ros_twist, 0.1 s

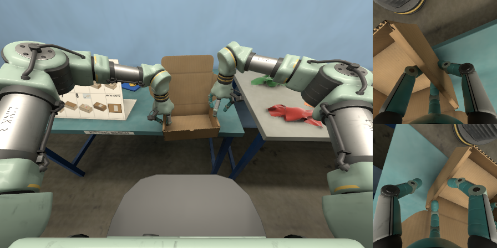R 565 -150 94, 0 1 -100, -9 100 1, 59, tips 0 -38 147, 33 19 147, -32 19 147. L 529 103 37, 0 0 -100, -10 100 0, 2, tips 0 14 145, 4 -5 145, -5 -5 145. Base. Head 0 47. Camera 102 0 491, 68 0 -73, 0 -100 0

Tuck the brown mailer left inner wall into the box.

right_twist: {linear: {x: 0.000, y: 0.000, z: 0.000}, angular: {x: 0.00, y: 0.00, z: 0.00}}
right_gripper: {position: 0.066}
right_thumb: {thumb_x: 0.000, thumb_y: 0.000, thumb_z: 0.000}
right_index: {index_x: 0.000, index_y: 0.000, index_z: 0.000}
right_middle: {middle_x: 0.000, middle_y: 0.000, middle_z: 0.000}
left_twist: {linear: {x: 0.000, y: 0.000, z: 0.000}, angular: {x: 0.00, y: 0.00, z: 0.00}}
left_gripper: {position: 0.035}
left_thumb: {thumb_x: 0.000, thumb_y: 0.000, thumb_z: 0.000}
left_index: {index_x: 0.000, index_y: 0.000, index_z: 0.000}
left_middle: {middle_x: 0.000, middle_y: 0.000, middle_z: 0.000}
cmd_vel: {linear: {x: 0.000, y: 0.000}, angular: {z: 0.00}}
head: {pan: 0.00, tilt: 0.00}
